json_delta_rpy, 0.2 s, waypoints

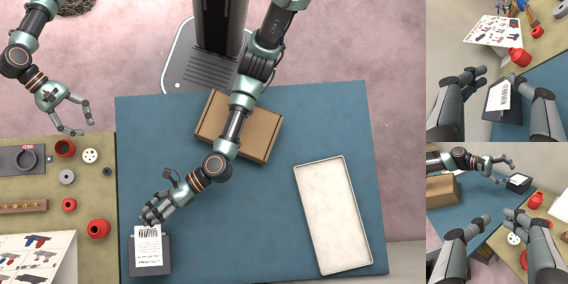R 531 -181 1032, 38 81 -45, 92 -39 6, 20, tips 0 -19 146, 12 18 147, -12 18 146. L 701 55 992, 77 -63 -15, -41 -30 -86, 35, tips 0 26 145, 12 -25 147, -12 -25 146. Base. Camera 622 224 2161, -14 -5 -99, -32 95 0

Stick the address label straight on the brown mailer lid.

{"right": {"position": {"x": 0.4, "y": 0.0, "z": -0.2}, "thumb": {"thumb_x": 0.0, "thumb_y": -0.3, "thumb_z": 0.1}, "index": {"index_x": 0.0, "index_y": -0.7, "index_z": 0.5}, "middle": {"middle_x": 0.0, "middle_y": 0.3, "middle_z": 0.1}}, "left": {"position": {"x": 7.2, "y": 3.4, "z": -31.2}, "rotation": {"roll": -0.3, "pitch": -0.6, "yaw": 0.0}, "thumb": {"thumb_x": 0.0, "thumb_y": -0.6, "thumb_z": 0.4}, "index": {"index_x": 0.0, "index_y": 0.3, "index_z": 0.4}, "middle": {"middle_x": 0.0, "middle_y": -0.1, "middle_z": 0.2}}, "base": {"forward": -0.1, "left": -0.1, "turn_left": 0.0}}
